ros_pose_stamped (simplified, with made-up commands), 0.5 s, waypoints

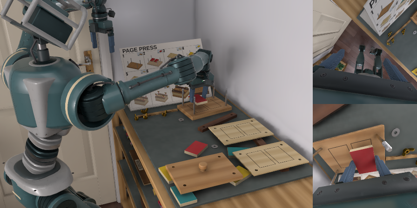R 624 -196 78, 7 18 -98, -93 36 0, 53. L 388 150 310, 0 0 -100, 0 -100 0, 110. Base. Camera -485 -1026 708, 64 63 -43, 69 -72 -4
right_pose: {position: {x: 0.6235, y: -0.1957, z: 0.0781}, orientation: {x: -0.563, y: 0.821, z: 0.057, w: 0.080}}
right_gripper: {position: 0.0531}
left_pose: {position: {x: 0.3885, y: 0.1502, z: 0.3099}, orientation: {x: 1.000, y: 0.000, z: 0.000, w: 0.000}}
left_gripper: {position: 0.1100}
base: {forward: 0.0000, left: 0.0000, turn_left: 0.000}

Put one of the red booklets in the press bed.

right_pose: {position: {x: 0.6249, y: -0.1971, z: 0.0461}, orientation: {x: -0.561, y: 0.822, z: 0.051, w: 0.078}}
right_gripper: {position: 0.0631}
left_pose: {position: {x: 0.3886, y: 0.1501, z: 0.3099}, orientation: {x: 1.000, y: 0.000, z: 0.000, w: 0.000}}
base: {forward: -0.0001, left: 0.0001, turn_left: 0.000}
